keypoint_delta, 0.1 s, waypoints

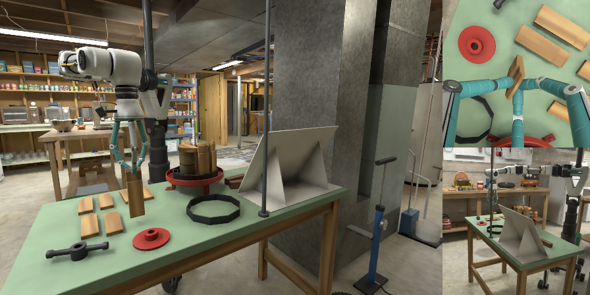R -259 173 612, 0 100 -1, -51 1 86, 3, tips 0 -10 198, 4 5 198, -4 5 197. Base. Camera 342, 0 18 98, 100 1 0

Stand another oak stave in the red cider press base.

R500495500507499488491499514t500520492i479485489m520486489 B500500500
